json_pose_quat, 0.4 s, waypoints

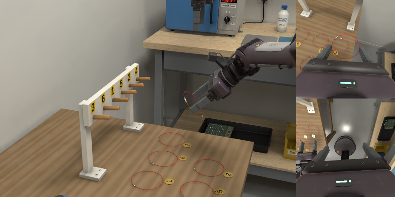R 508 -59 336, 0 0 -100, 0 -100 0, 110. L 466 209 145, 72 1 -69, 8 -99 7, 90. Camera 307 1376 667, 24 -88 -40, -96 -27 0
{"right": {"position": [0.508, -0.059, 0.336], "rotation": [0.001, 1.000, 0.000, 0.000], "gripper": 0.110}, "left": {"position": [0.466, 0.209, 0.145], "rotation": [0.018, 0.919, 0.052, 0.391], "gripper": 0.090}}

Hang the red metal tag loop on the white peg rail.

{"right": {"position": [0.509, -0.059, 0.336], "rotation": [0.000, 1.000, 0.000, 0.000]}, "left": {"position": [0.537, 0.197, 0.168], "rotation": [0.027, 0.813, 0.002, 0.581], "gripper": 0.088}}
